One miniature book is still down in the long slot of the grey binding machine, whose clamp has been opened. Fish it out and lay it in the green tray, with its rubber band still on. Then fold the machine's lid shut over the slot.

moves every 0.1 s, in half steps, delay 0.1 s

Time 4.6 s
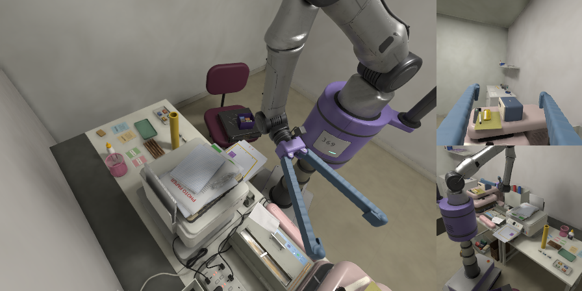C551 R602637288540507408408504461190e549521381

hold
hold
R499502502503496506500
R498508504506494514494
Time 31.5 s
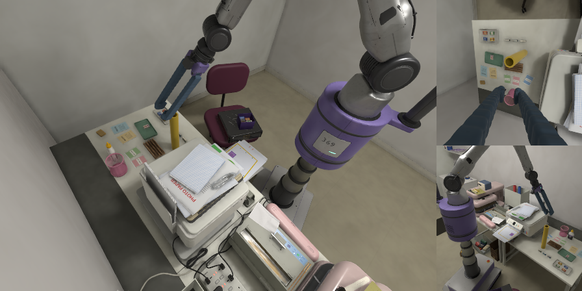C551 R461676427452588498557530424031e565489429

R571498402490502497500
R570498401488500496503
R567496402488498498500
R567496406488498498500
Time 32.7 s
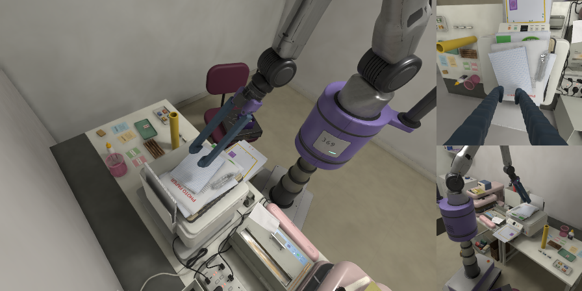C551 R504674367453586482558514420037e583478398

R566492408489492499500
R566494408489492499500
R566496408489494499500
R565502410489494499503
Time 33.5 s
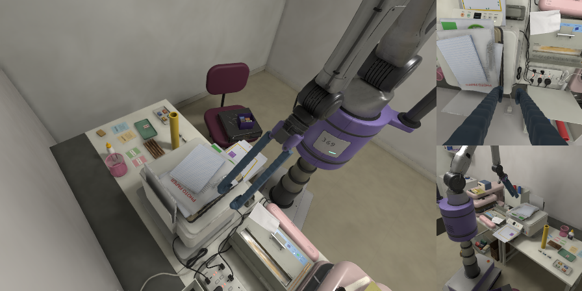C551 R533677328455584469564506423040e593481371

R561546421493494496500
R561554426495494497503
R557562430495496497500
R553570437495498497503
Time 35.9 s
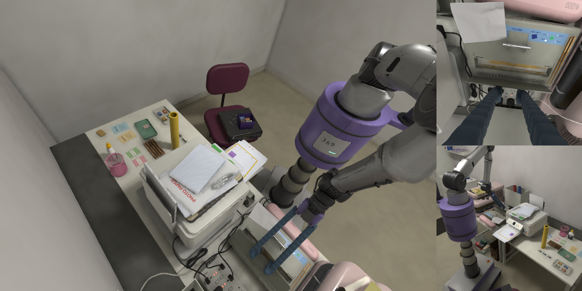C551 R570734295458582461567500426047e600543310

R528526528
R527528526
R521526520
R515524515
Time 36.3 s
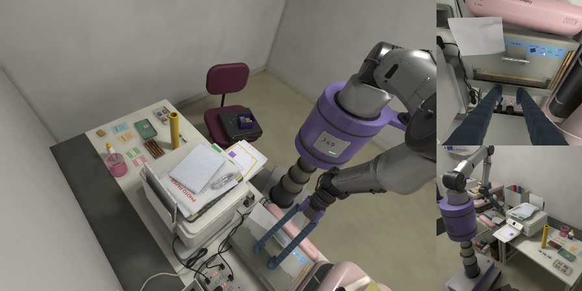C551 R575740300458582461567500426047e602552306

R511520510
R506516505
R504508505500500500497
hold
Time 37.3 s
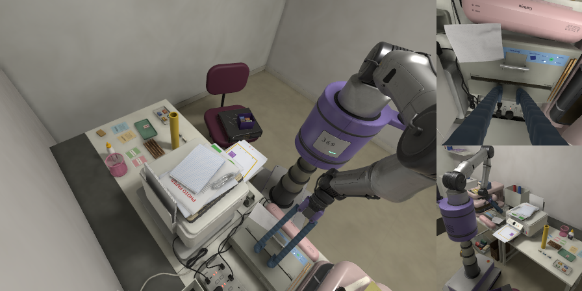C551 R577744301458582462567500426044e602557304

R509442509
R511424510500500500515
R511416513
R511420513500500500506
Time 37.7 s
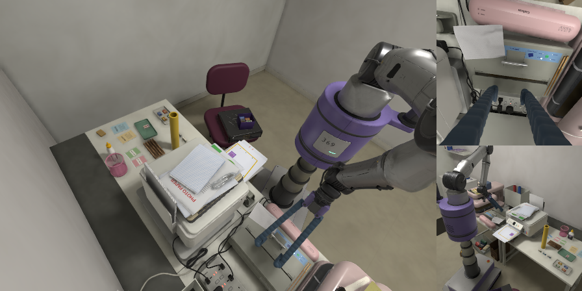C551 R579731303458582461568500426084e605541308

R511438510
R506458505
R503480504
R501492503
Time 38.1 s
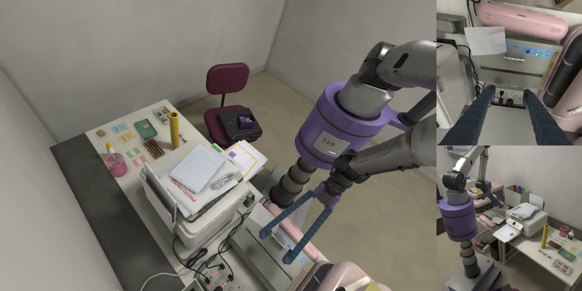C551 R580719304458582461568500426090e608530312

hold
hold
hold
hold
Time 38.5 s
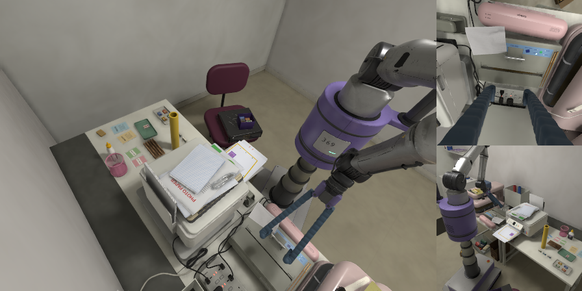C551 R580719304458582461568500426090e608530312

hold
hold
hold
hold
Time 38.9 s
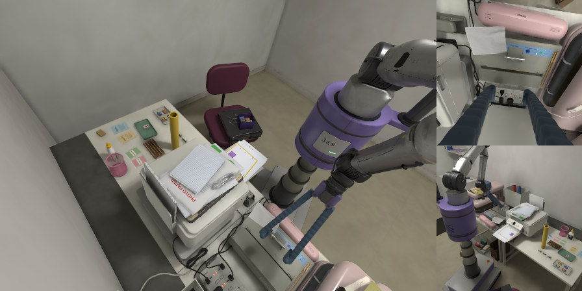C551 R580719304458582461567500426090e608530312

done
